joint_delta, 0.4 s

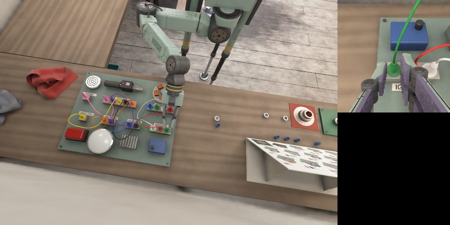R joints 93 93 -75 128 -108 65 42, 720 -192 84, 71 -3 -70, -4 -100 1, 19. Torso joints 565. Base. Camera 932 -192 772, -35 -1 -94, -12 99 4

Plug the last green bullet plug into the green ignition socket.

R445632607353767669414510 B500500500
